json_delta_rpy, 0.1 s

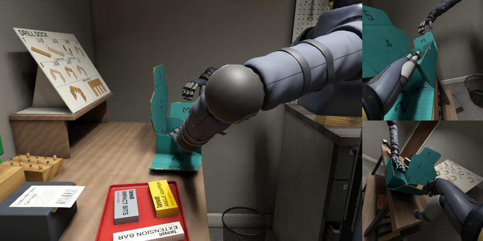R 517 -381 93, 22 49 -85, 35 77 53, 57, tips 15 11 124, 21 82 125, 4 82 125, -13 83 122, -27 85 109. L 468 -23 -14, -2 -53 -85, -41 78 -47, 27, tips 49 -106 74, 26 -143 97, 4 -153 102, -18 -145 97, -40 -123 85. Base. Camera 333 834 339, 19 -94 -27, -98 -20 0

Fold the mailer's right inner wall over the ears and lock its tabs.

{"right": {"position": {"x": 2.6, "y": 1.9, "z": -4.8}, "rotation": {"roll": 0.5, "pitch": -0.2, "yaw": 1.0}}, "left": {"grip": 0.31, "little": {"little_x": 1.2, "little_y": -0.1, "little_z": -0.1}}}
